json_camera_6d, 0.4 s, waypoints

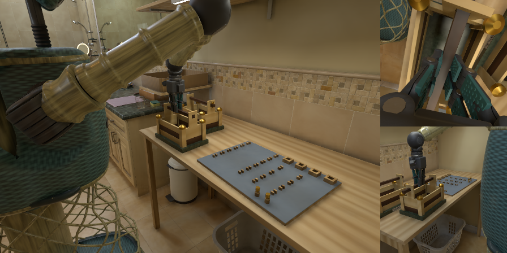R -70 -96 1118, 2 93 36, 79 -24 57, 15. Base. Camera 491, -3 -93 -36
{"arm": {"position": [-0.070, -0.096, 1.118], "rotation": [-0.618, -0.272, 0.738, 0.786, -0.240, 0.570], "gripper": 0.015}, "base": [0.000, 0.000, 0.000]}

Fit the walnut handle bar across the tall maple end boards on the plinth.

{"arm": {"position": [-0.064, -0.093, 1.110], "rotation": [-0.618, -0.272, 0.738, 0.786, -0.240, 0.570], "gripper": 0.001}, "base": [0.000, 0.000, 0.000]}
